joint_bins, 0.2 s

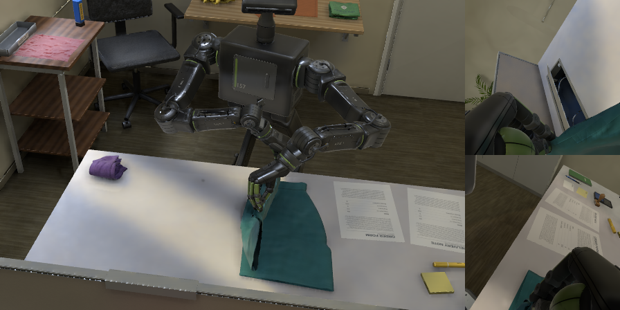R joints 64 2 -82 109 80 -68 1, 205 159 871, -21 -6 -98, -26 97 0, 0, tips 13 39 125, 21 48 125, 3 51 126, -13 47 122, -28 49 109. L joints 84 52 -71 85 89 -57 -41, 618 246 1004, 42 12 -90, -42 90 -7, 0, tips 14 -47 123, 23 -56 127, 4 -45 123, -13 -47 122, -28 -49 109. Torso joints 371. Base. Camera 1703 622 2027, -74 -32 -60, -42 91 4

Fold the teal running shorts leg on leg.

128 129 129 129 129 128 128 1 128 128 128 128 128 128 128 128 128 128 128 128 128 128 128 128 127 128 128 127 128 129 0 128 128 128 128 128 128 128 128 128 128 128 128 128 128 128 128 128 128 128
